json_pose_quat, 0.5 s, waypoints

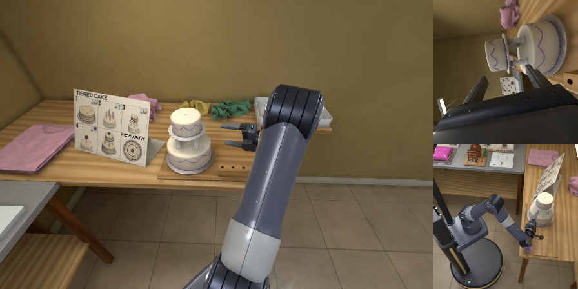R 446 -323 205, 87 48 -13, -3 -21 -98, 85. Base. Camera 5 98 693, 57 -48 -66, -64 -77 0
{"arm": {"position": [0.446, -0.323, 0.205], "rotation": [0.539, -0.676, 0.325, -0.383], "gripper": 0.085}, "base": [0.000, 0.000, 0.000]}

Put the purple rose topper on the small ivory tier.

{"arm": {"position": [0.391, -0.348, 0.189], "rotation": [0.403, -0.768, 0.265, -0.421], "gripper": 0.080}}
